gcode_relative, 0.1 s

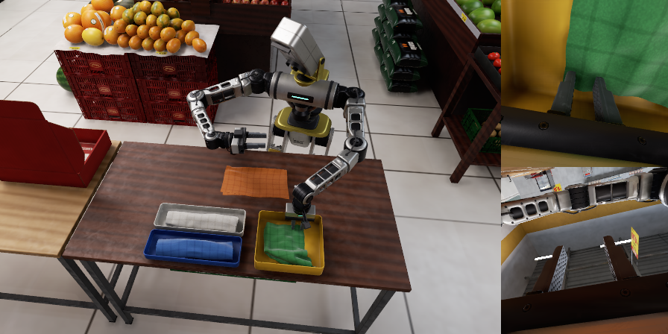R 402 -78 258, -23 97 9, -97 -23 0, 49. L 590 136 18, 0 0 -100, 23 -97 0, 24. Base. Camera 1373 213 1159, -65 -23 -72, -34 94 0

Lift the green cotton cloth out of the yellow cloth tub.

T2 G91 G1 X-0.7 Y-0.6 Z0.0 A0.0 B0.0 C0.0 S19.3
